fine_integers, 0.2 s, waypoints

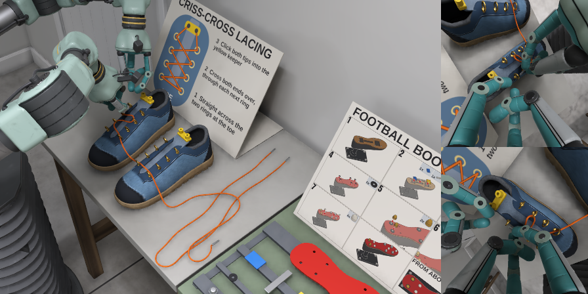R 488 133 123, 34 28 -90, -67 -60 -44, 7, tips 0 24 111, 5 1 144, -6 1 144. L 524 169 145, -19 -44 -88, -83 -41 38, 21, tips 0 -28 100, 12 -7 146, -12 -6 146. Base. Camera 461 -954 1000, 18 69 -70, 97 -26 0
48833,13326,12318,-24826,11116,-2842,740,0,2430,11091,508,67,14439,-560,86,14431,52372,16945,14472,22924,-13259,819,2134,0,-2842,10036,1228,-671,14624,-1194,-650,14630,0,0,0

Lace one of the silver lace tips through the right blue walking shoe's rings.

49087,13467,11908,-25101,11191,-3238,1668,0,2416,11175,-1187,-323,13357,1164,-275,13348,52538,16908,14132,23013,-12967,-844,2135,0,-2842,10186,1283,-679,14643,-1258,-643,14613,-1,-15,-1
